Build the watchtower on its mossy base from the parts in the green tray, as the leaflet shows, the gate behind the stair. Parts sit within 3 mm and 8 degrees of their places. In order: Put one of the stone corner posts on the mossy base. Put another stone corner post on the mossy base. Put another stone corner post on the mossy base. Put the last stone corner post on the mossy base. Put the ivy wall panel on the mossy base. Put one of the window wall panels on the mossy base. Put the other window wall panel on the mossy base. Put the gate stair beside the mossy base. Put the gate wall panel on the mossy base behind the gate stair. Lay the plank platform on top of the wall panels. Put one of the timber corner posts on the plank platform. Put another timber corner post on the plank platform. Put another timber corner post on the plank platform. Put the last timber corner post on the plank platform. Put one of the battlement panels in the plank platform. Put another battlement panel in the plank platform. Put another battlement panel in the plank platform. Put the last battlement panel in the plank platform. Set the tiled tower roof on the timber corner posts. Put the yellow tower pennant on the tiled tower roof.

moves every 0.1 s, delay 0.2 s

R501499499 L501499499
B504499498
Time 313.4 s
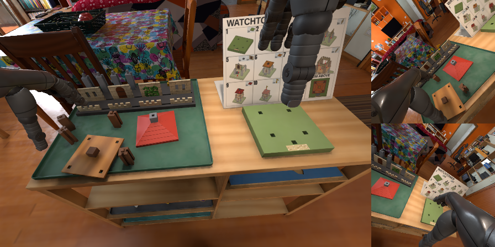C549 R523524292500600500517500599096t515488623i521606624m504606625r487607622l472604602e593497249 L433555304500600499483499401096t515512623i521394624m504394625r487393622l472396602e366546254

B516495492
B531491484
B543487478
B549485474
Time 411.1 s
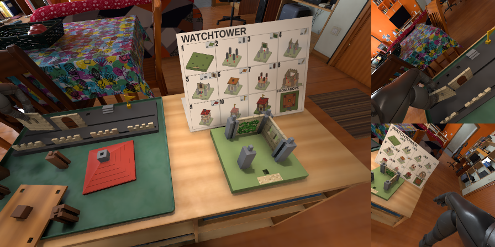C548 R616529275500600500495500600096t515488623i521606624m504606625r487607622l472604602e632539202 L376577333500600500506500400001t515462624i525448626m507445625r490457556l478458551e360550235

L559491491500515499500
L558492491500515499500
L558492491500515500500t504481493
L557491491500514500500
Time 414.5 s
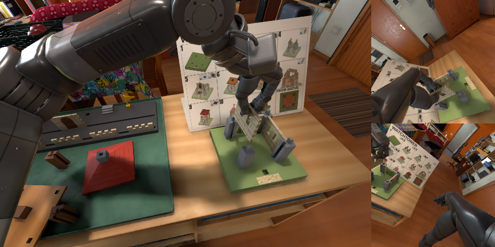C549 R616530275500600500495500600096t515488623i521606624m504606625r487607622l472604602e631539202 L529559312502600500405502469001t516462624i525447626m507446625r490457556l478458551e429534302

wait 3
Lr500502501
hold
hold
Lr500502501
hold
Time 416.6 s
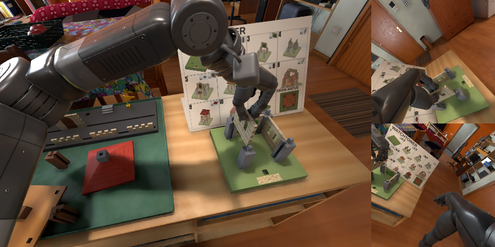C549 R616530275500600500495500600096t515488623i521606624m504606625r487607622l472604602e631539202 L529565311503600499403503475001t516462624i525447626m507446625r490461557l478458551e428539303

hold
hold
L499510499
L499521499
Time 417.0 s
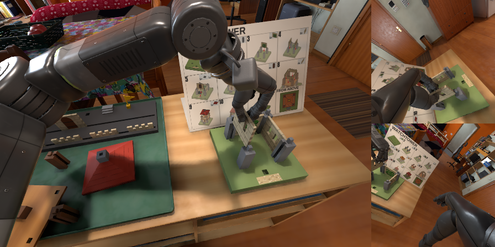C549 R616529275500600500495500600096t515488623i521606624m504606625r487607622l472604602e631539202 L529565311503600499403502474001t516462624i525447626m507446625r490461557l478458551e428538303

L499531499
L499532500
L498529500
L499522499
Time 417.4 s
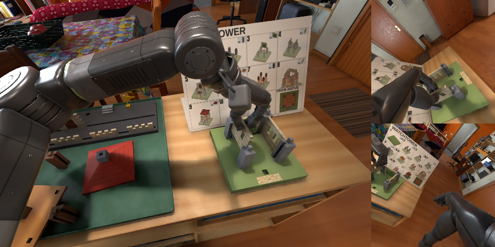C549 R616529275500600500495500600096t515488623i521606624m504606625r487607622l472604602e631539202 L529577311503600499403502474001t516462624i525447626m507446625r490461557l478458551e427544303

L499512499
L499505499
hold
hold
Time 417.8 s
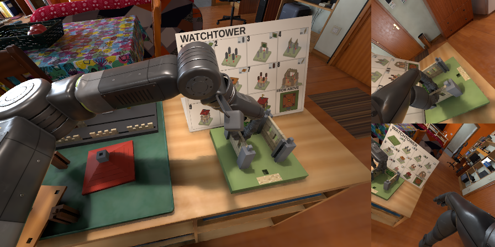C549 R616529275500600500495500600096t515488623i521606624m504606625r487607622l472604602e631539202 L529583311503600499403502474001t516462624i525447626m507446625r490461557l478458551e426548303

L499498499t503486495i498508497m499506497r500501501
Lt501495499i499503499m500502499
L499497499t500501500i500499500m500499500r500499500
L499497499t500501500i500499500m500499500r500499499
L499497499t500502500i500498500m500498500
L498495499t500502500i500498500m500498500
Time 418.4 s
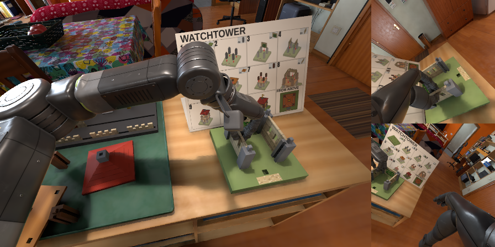C549 R616529275500600500495500600096t515488623i521606624m504606625r487607622l472604602e631539202 L528583311503600499403502474004t515464625i525446626m507444625r490461558l478458551e426548303

L494485500t500505500i499493500m500495500r500500502l500501501e497490499
L486476501501500500500t500510500i500485500m500489500l501503503
L469476503503500501500t500515500i500484500m499485500r500499505l500501504
L453483505504501501500t500517500i499482499m499482500r500500504l500501503
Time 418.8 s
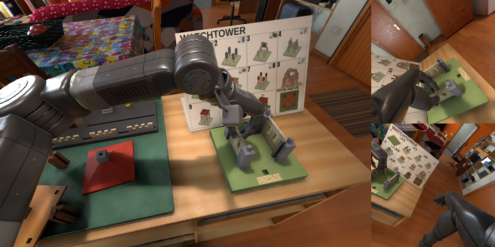C549 R616529275500600500495500600096t515488623i521606624m504606625r487607622l472604602e631539202 L526577312503600499403503474015t515469625i524439626m507439625r490461559l478459552e424544303

L443493507505501501500t500514500i499486499m499486500l500500506
L441502507505501501500i499491499r500500502l501501504e450505480
L441506507504501502500r500500502l501500504
L441507506504502502500r500500502
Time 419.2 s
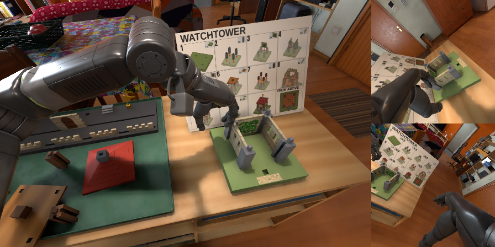C549 R616529275500600500495500600096t515488623i521606624m504606625r487607622l472604602e632539202 L508574314502600505403503475049t515485625i524421625m506421625r490461563l478461557e411544299

L441507507505502502500r500500502l500500501
L441507508505501502500
L442507511505501502500r500499501e461506465
L444507515504501502500e466504466
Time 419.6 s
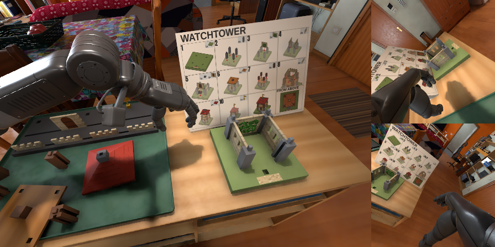C549 R616529275500600500495500600096t515488623i521606624m504606625r487607622l472604602e632539202 L482577318500599513403503478054t515488625i524419625m506420625r490461565l479461559e387549284

L446507521505501502500
L448508525505501502500
L451507530505501502500
L452506533505501501500
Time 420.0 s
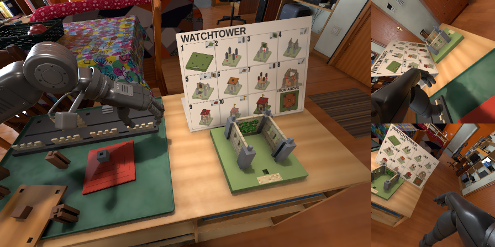C549 R616529275500600500495500600096t515488623i521606624m504606625r487607622l472604602e632539202 L460581327498598520402502480054t515488625i524419625m506420625r490460566l478461559e375551272

L454507535505501502500
L454507536505501502500
L456507536505502502500e500500500
L456507535505501502500
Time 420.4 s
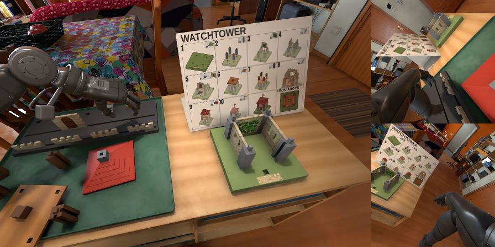C549 R616529275500600500495500600096t515488623i521606624m504606625r487607622l472604602e632539202 L440584341496596527402501481054t515488625i524419625m506420625r490460566l478461559e372553267

L456507535505501502500
L460510531505501502500
L469512525504501502500
L480511516503500501500
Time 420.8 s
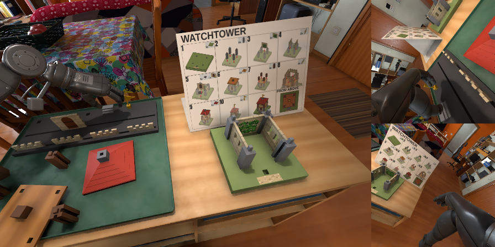C549 R616529275500600500495500600096t515488623i521606624m504606625r487607622l472604602e632539202 L425587355495595532401501483054t515488625i524419625m506420625r490460566l478461559e373554268

L489506508
hold
hold
hold
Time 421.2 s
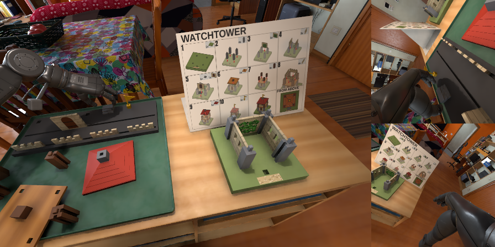C549 R616529275500600500495500600096t515488623i521606624m504606625r487607622l472604602e632539202 L417591361494593535401500483054t515488625i524419625m506420625r490460566l478461559e374555270

hold
hold
L500499499
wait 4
L501499499
hold
hold
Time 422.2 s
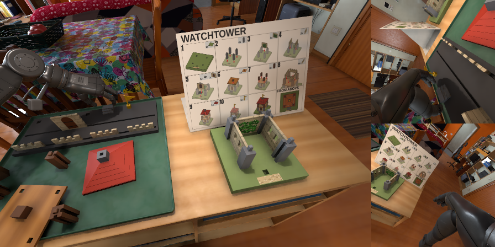C549 R616529275500600500495500600096t515488623i521606624m504606625r487607622l472604602e632539202 L417591361494593535401500483054t515488625i524419625m506420625r490460566l478461559e374555270

hold
L501506499500501500500
L501512499
L501515500
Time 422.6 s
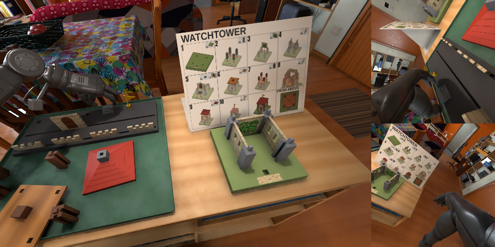C549 R616529275500600500495500600096t515488623i521606624m504606625r487607622l472604602e632539202 L418591361494593535401500483054t515488625i524419625m506420625r490460566l478461559e374556270

L500512500
L500507499
hold
hold
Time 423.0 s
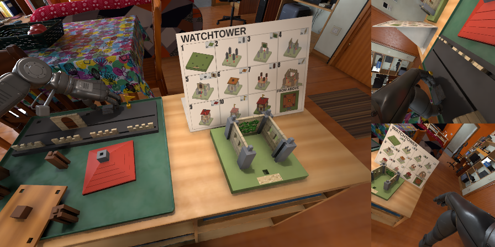C549 R616529275500600500495500600096t515488623i521606624m504606625r487607622l472604602e632539202 L418597361494593535401500484054t515488625i524419625m506420625r490460566l478461559e374557270

Lt500494500i500506500m500505500
Lt500489500i500511500m500511500
Lt500488500i500512500m500511500
Lt500497499i500501500m500501500
Lt500493498i500501499m500501499r500500498l501500499
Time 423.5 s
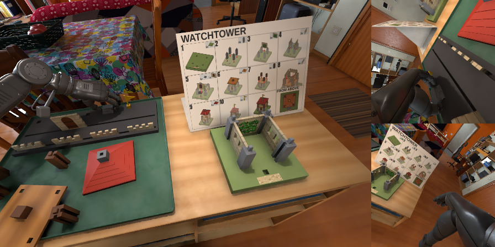C549 R616529275500600500495500600096t515488623i521606624m504606625r487607622l472604602e632539202 L418597361494593535401500484044t515483625i524424625m506424625r490460566l478461559e374557270

Lt501486497i499504499m500504498r500500497l501500497
L500496499t501485497i499507499m500507498
L500490499t501485497i499508499m500508498r500500497
L500486499t501485497i499509499m500509498r500500497l501500498
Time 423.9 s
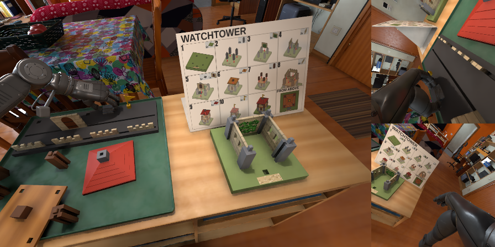C549 R616529275500600500495500600096t515488623i521606624m504606625r487607622l472604602e632539202 L418597361494593535401500484037t515479624i524427625m506427625r490460564l479461558e374557270

L500485499l501500498
L500489499t501484497r500500497l500500498
Ll500500498
hold
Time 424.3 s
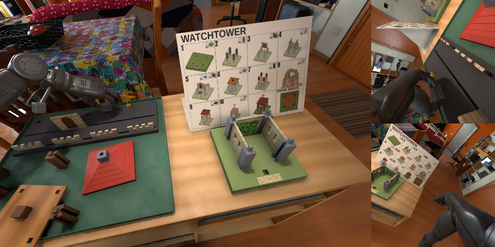C549 R616529275500600500495500600096t515488623i521606624m504606625r487607622l472604602e632539202 L418593361494593535401500484035t515478624i523428625m507428625r490460561l479461555e374556270

Lr500499498l500499498
hold
L502498498
L514495492r499499499l500499499
L527491485e498494498
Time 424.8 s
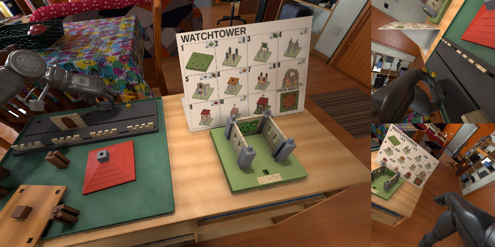C549 R616529275500600500495500600096t515488623i521606624m504606625r487607622l472604602e632539202 L418592361494593535401500484035t515478624i523428626m507428625r491459558l479460552e374556270

L540487478
L547486474i500508498r500499499l500499499
L551486473
L551485473
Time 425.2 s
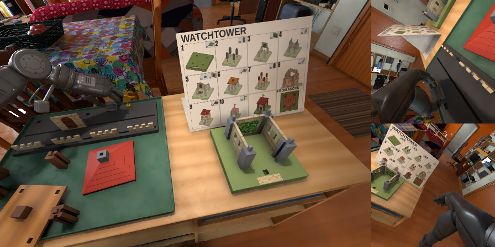C549 R616529275500600500495500600096t515488623i521606624m504606625r487607622l472604602e632539202 L428589356494593535401500484035t515478624i523428626m507428625r490459557l478459552e373554269

L551485472500500499500e508494511
L550486472e510492513
L551485472
L551485472499500499500
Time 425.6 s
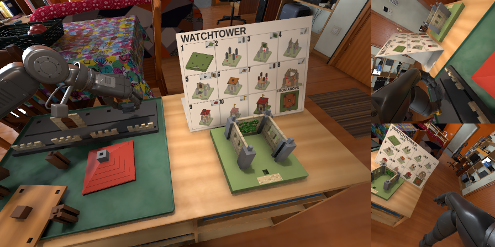C549 R616529275500600500495500600096t515488623i521606624m504606625r487607622l472604602e632539202 L448583345494593535401500484035t515478624i524429625m507428625r490458556l478458551e375553272

L551486472
L551485472
L550485473t502484497r500499499e529487526
L550485472
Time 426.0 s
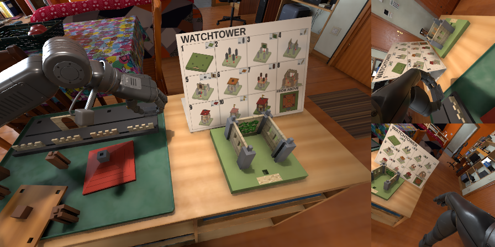C548 R616530275500600500495500600096t515488623i521606624m504606625r487607622l472604602e632539202 L472577332494594534401500484035t515478624i524429625m507428625r490458556l478458551e384550282

L550485472
L551485472500500499500
L550485472e544483523
L550485472e548479520
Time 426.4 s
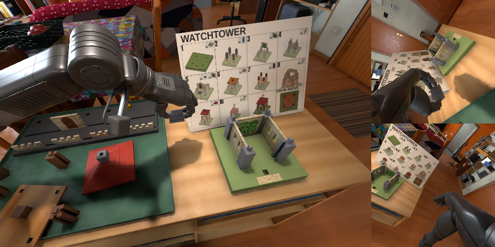C549 R616530275500600500495500600096t515488623i521606624m504606625r487607622l472604602e632539202 L490572322494594534401500484035t515479624i524429625m507428625r490457556l478458551e395545290

L550485472
L550486473
L550485472500500499500
L549487473
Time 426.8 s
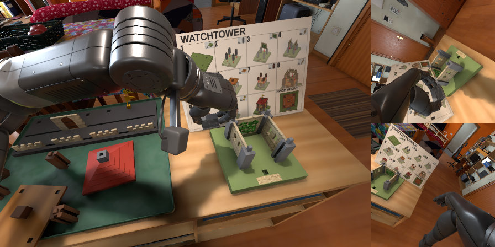C548 R616530275500600500495500600096t515488623i521606624m504606625r487607622l472604602e632539202 L511567311495594534401500483035t515479624i524429625m507429625r490457556l478458551e414537299

L549494472500500499500e555484502
L548504473
L537523479
L525541486500500499500t503482495i499508498
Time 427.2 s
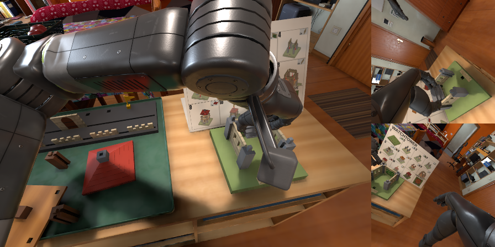C548 R616530275500600500495500600096t515488623i521606624m504606625r487607622l472604602e631539202 L532562300495594534401501483035t515479624i524429625m507429625r490457556l478458551e436530302

L511552493
L504552496e506528505
L499543498t501482496i499509498e502523503
L499530499e501517502
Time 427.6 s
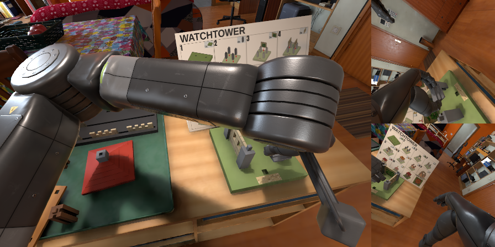C549 R615529275500600500495500600096t515488623i521606624m504606625r487607622l472604602e631539202 L544579294495594534402501483035t517478624i524428625m507428625r490457556l478458551e449538303

L499516499
hold
hold
hold
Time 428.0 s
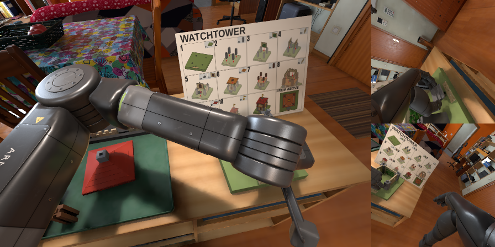C549 R615529275500600500495500600096t515488623i521606624m504606625r487607622l472604602e631539202 L544590294495594534401501483035t517478624i524428625m507428625r490457556l478458551e449543304

hold
hold
L498498500
hold
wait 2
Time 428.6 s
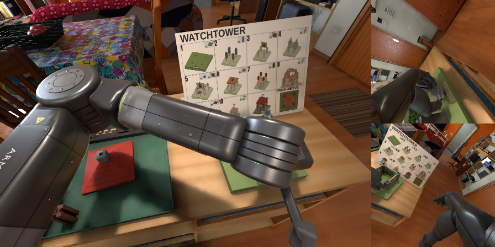C549 R616529275500600500495500600096t515488623i521606624m504606625r487607622l472604602e631539202 L544590294495594534401501483035t516478624i524428625m507428625r490457556l478458551e449543304

Lt500483496m499509497r500502501
hold
hold
Lr500502501
hold
Lr500502501
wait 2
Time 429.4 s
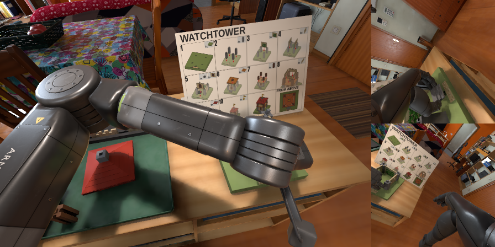C549 R616529275500600500495500600096t515488623i521606624m504606625r487607622l472604602e631539202 L544590294495594534401501483035t516478624i524428625m506428625r490461557l478458551e449543304

hold
L499500499501500501500
L498501499503501501500
L498502499504501501500
L499503499
L499504499
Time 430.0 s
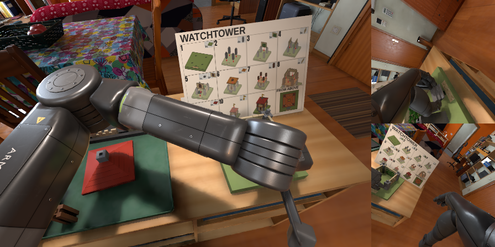C549 R616529275500600500495500600096t515488623i521606624m504606625r487607622l472604602e631539202 L544591294495593537401501484035t516478624i524428625m506428625r490461558l478458551e449543304

L499505499
L499505499
L499505499
L499505499
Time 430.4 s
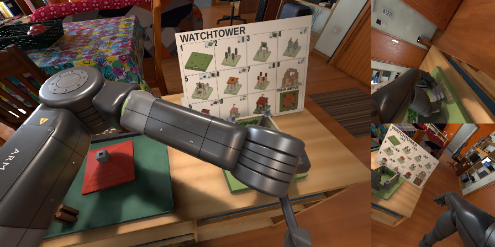C549 R616529275500600500495500600096t515488623i521606624m504606625r487607622l472604602e631539202 L544593294494593537401501484035t516478624i524428625m506428625r490461558l478458551e450544304

L499505499
L499504499
L499502499
hold
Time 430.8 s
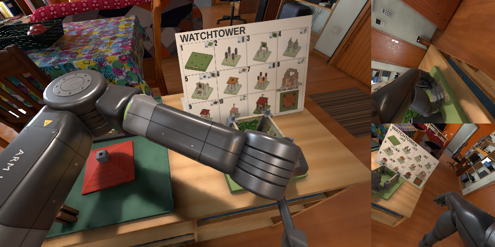C549 R616529275500600500495500600096t515488623i521606624m504606625r487607622l472604602e631539202 L544595294494593537401500484035t516478624i524428625m506428625r490461558l478458551e450545304

hold
Lt501490498i500505499m500505498r500501501
L499499500t500498500i500501500m500501500r500500501
Lt500501500i500499500m500499500r500499500
L498498500t500501500i500498500m500498500r500499499
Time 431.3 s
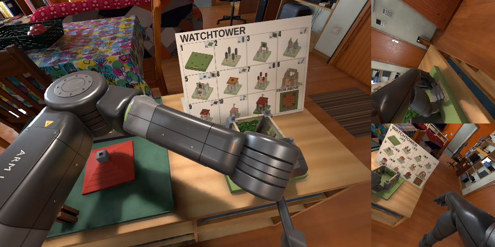C549 R616529275500600500495500600096t515488623i521606624m504606625r487607622l472604602e631539202 L544596294495593537401501484035t515479624i524428625m506428625r490462558l478458551e450546304

L498497500t500501500i500497500m500498500
L499495499t500502500i500497500m500497500
L499486499t500507500i500493500m500493500r500500502l500501502
L499474499i500494500r500500503l500501503
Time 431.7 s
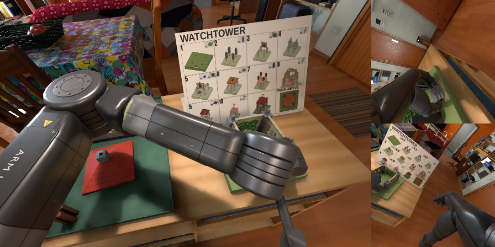C549 R616529275500600500495500600096t515488623i521606624m504606625r487607622l472604602e631539202 L544595294494593537401500484040t515481624i524426625m506426625r491461557l478458551e450546304

L499460500r499498506l501502506e500476497
L499451500r500499505l500501504e500470495
L499448499e500470494
L499450499r500500502l500500502e501474494
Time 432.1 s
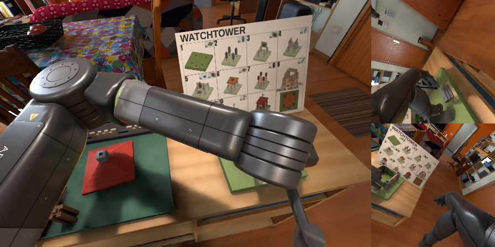C549 R615529275500600500495500600096t515488623i521606624m504606625r487607622l472604602e631539202 L544581294494593537401501484053t515487624i524419625m506419625r490460563l479460556e449537303

L499461499r500500502e502480495
L500472500
L499485499l500500501
L499494499r500500501
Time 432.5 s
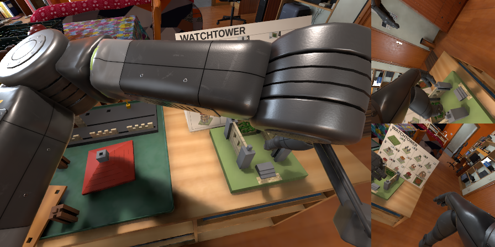C549 R616529275500600500495500600096t515488623i521606624m504606625r487607622l472604602e631539202 L544566294494593537401501484053t515487624i524419625m506419625r490460565l478460558e449529301

hold
Ll501501501
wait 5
B500498504
B499490514
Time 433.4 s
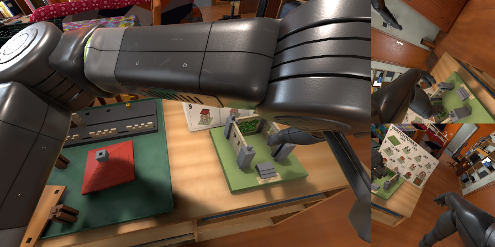C549 R615529275500600500495500600096t515488623i521606624m504606625r487607622l472604602e631539202 L544563293494593537401501484053t515487624i524419625m506419625r490460566l479461559e449527301

B499480529
B499469544
B499461556
B499455566
